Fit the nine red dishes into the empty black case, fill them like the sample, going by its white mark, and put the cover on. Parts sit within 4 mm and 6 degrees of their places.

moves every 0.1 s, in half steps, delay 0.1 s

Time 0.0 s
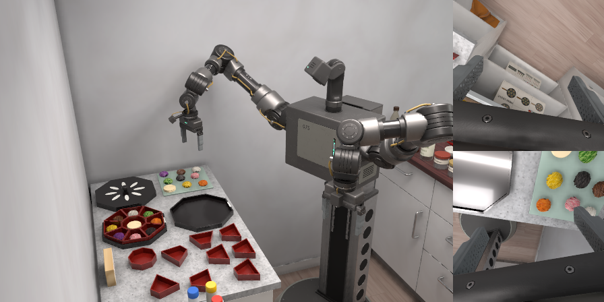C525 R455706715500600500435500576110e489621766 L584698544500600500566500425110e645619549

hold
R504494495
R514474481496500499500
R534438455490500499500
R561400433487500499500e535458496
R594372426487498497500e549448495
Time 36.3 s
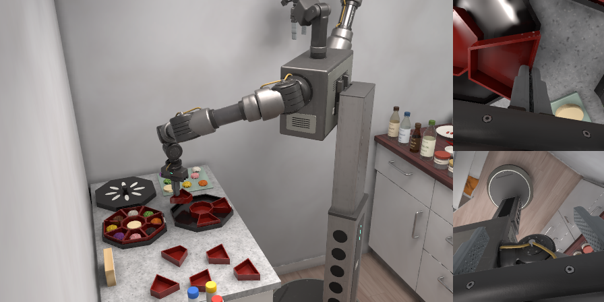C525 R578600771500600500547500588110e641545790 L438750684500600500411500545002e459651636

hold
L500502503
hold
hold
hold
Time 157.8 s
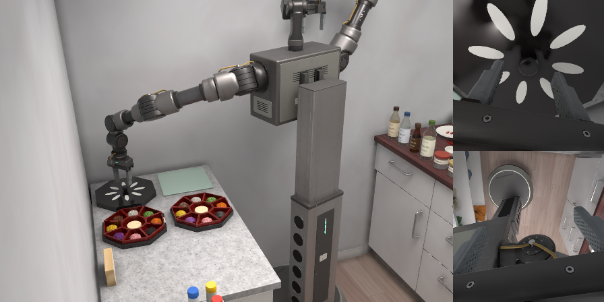C525 R597600800500600500581500559110e663545790 L374749713501600500412500547062e421650689

hold
L502500501
hold
hold
hold
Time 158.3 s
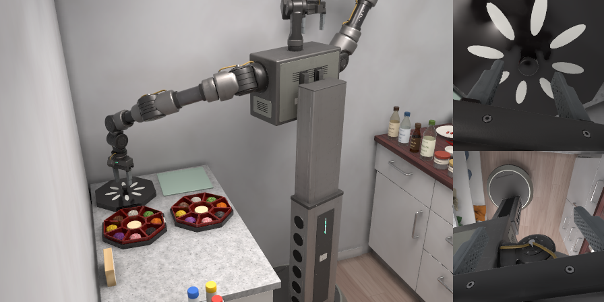C525 R597600801500600500581500559110e663545790 L374749713501600500412500547062e421650689

hold
L502518501
L500536503
L500544503
L500538500499500502500
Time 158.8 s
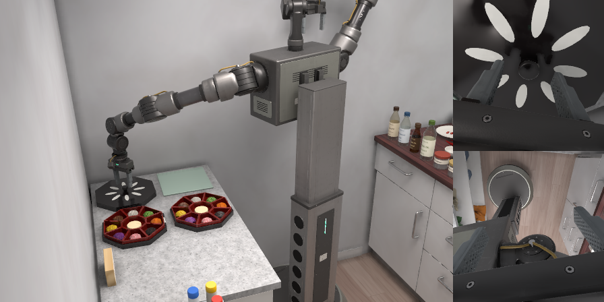C525 R597600800500600500581500559110e663545790 L374753713501600500412501547062e421653691

L500524500
L500508500
hold
hold
hold
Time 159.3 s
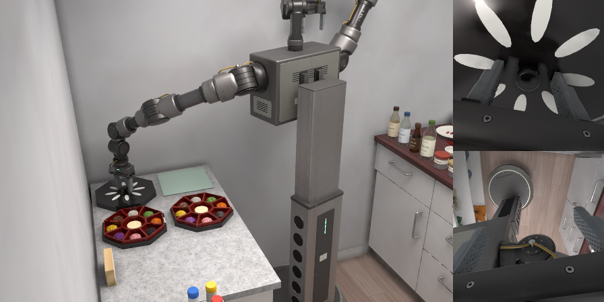C525 R597600801500600500581500559110e663545790 L374759714500600500412500547062e423657695

hold
L500500500500500500460
L500500500500500500460
L500498500500500500460
L500498500500500500460
L500500500500500500461
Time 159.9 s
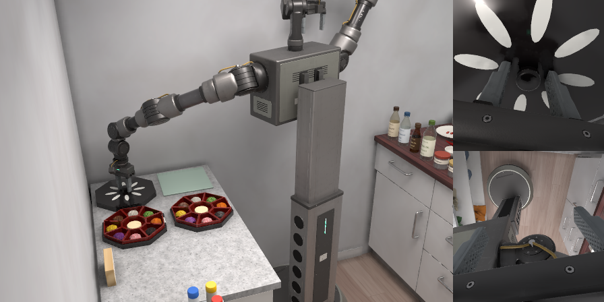C525 R597600801500600500581500559110e663545790 L374759714500600500412500547039e423657695

hold
hold
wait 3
L500488500
L500474500
L500456500
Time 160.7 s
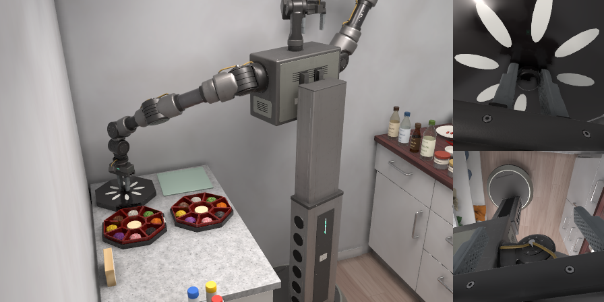C525 R597600801500600500581500559110e663545790 L373757714500600500412500547027e423656695

L504444498
L517442493
L534454485
L558474473
L577490464e508472406
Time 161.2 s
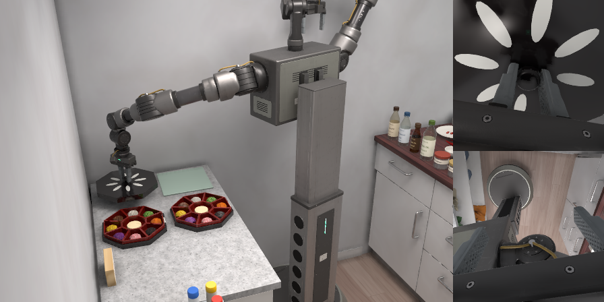C525 R597600801500600500581500559110e662545790 L378745712500600499412500547027e420647681

L585498460e514474411
L589502458e515476425
L589502458e518478431
L588502460
L589502458
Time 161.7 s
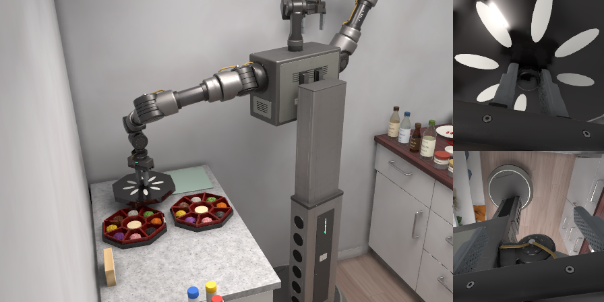C525 R597600800500600500581500559110e662545789 L401745701499600500412500547027e424640659

L588502460
L588502460
L588502460
L588502460
L586502459
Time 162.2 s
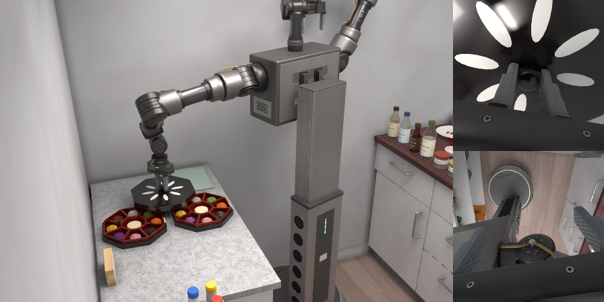C525 R597600800500600500581500559110e662545789 L424746690499600500411500547027e429636646

L586502459
L589502458
L586500459
L586500459
L584502462
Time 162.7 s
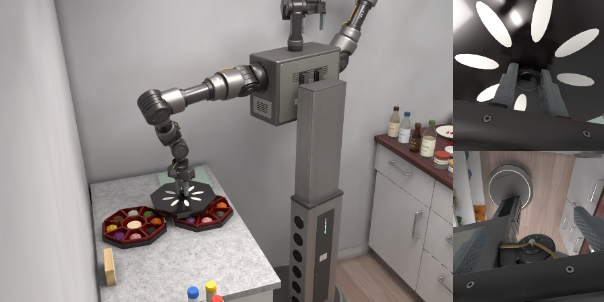C525 R597600800500600500581500559110e662545789 L447747679499600500412500547027e433632638

L583502463
L567500468
L548498478
L526498488
hold
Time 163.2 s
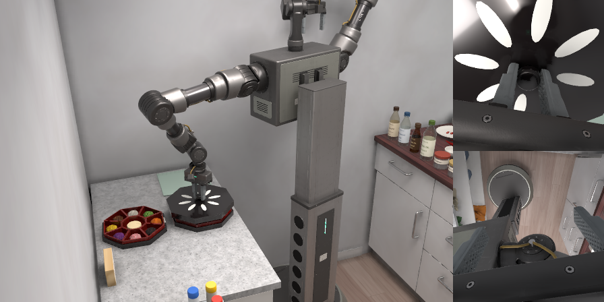C525 R597600800500600500581500559110e662545789 L465747671500600500412500547027e434632636

hold
hold
L500508500
L500518500
L500522500
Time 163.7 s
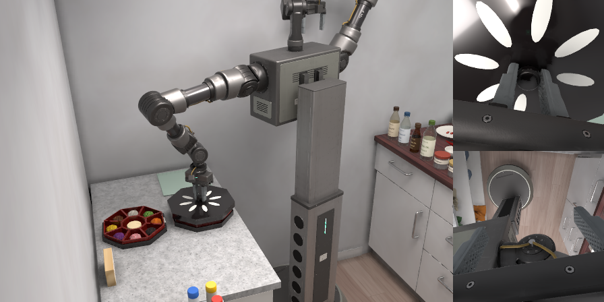C525 R597600800500600500581500559110e662545789 L465749671500600500412500547027e434632636

L500520500
L501516498
L500512500
L500512500
L500512500
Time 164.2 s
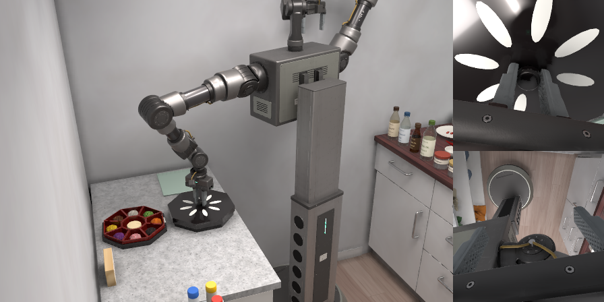C525 R597600800500600500581500559110e662545789 L465754671500600500412500547027e433637638

hold
hold
L502502501500500500519
hold
hold
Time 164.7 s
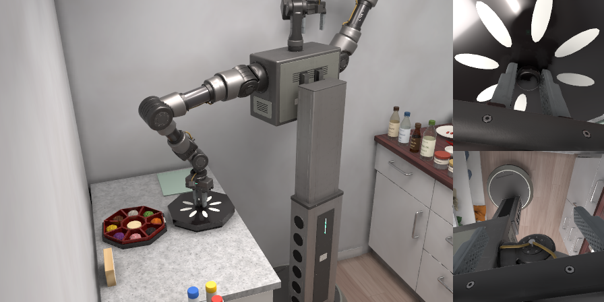C525 R597600800500600500581500559110e662545789 L465755671500600500412500547037e433638639

hold
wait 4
L500498497
hold
hold
hold
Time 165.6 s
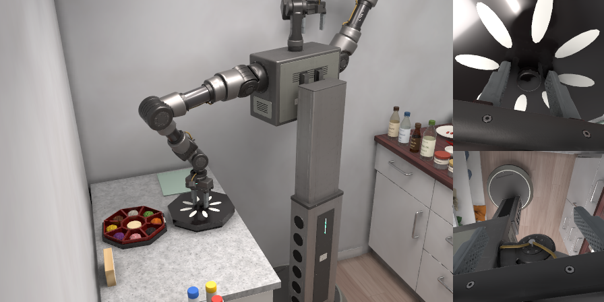C525 R597600800500600500581500559110e662545789 L465755671500600500412500547046e433638639

L502476501
L498448499
L484422494
L472412489
L469422487e535428454
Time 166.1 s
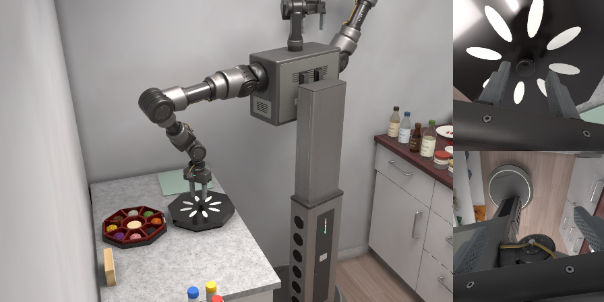C525 R597600801500600500581500559110e662545789 L463743670500600500412500547046e435629634

L471442488e534448461
L481470494e519474482
hold
hold
hold
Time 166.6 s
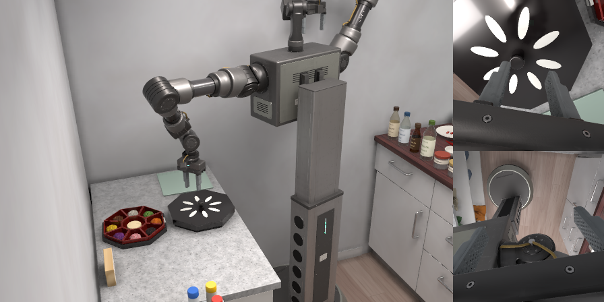C525 R597600800500600500581500559110e662545789 L458733668500600500412500547046e441617627

L500500500
hold
hold
hold
hold
hold
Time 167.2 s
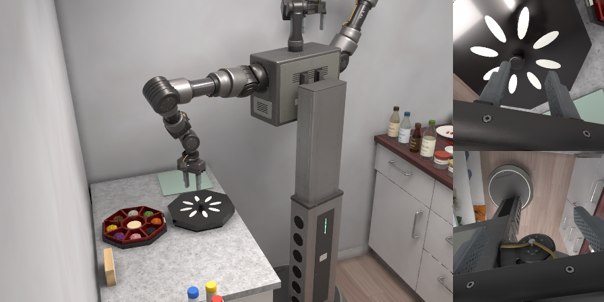C525 R597600800500600500581500559110e662545789 L458733668500600500412500547046e441617627

hold
hold
hold
hold
hold
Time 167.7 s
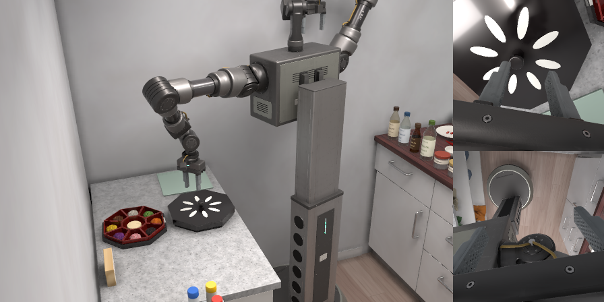C525 R597600800500600500581500559110e662545789 L458733668500600500412500547046e441617627

hold
hold
hold
hold
hold
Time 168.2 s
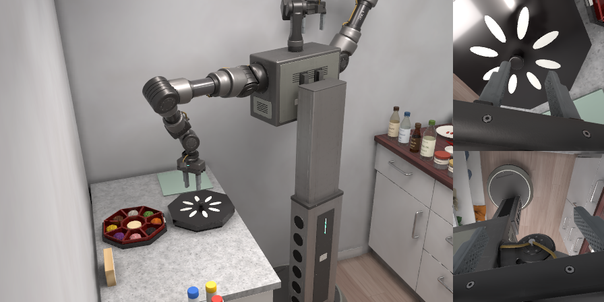C525 R597600801500600500581500559110e662545789 L458733668500600500412500547046e441617627

done
